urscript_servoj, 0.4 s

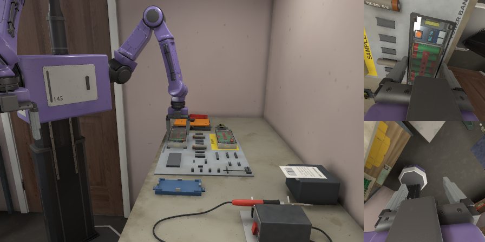R joints 169 -16 -13 122 40 -63 -8, 415 -280 229, 0 0 -100, 0 -100 0, 94. L joints 159 24 -34 136 -24 -18 -58, 289 420 52, 0 0 -100, -75 -66 0, 83. Torso joints 750. Base. Camera 1125 -410 439, -67 69 -27, 72 70 -1
servoj([2.9517, -0.2852, -0.2327, 2.1209, 0.6940, -1.0928, -0.1353]) # right
rq_move(0) # right
servoj([2.7785, 0.4231, -0.5920, 2.3707, -0.4127, -0.3059, -1.0037]) # left
rq_move(29) # left
set_torso([0.750])
set_base([0.000, 0.000, 0.0000])

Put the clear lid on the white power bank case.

servoj([2.7517, 0.4296, -0.5854, 2.3661, -0.4209, -0.2816, -1.0054]) # left
rq_move(37) # left
set_base([0.000, 0.000, 0.0001])
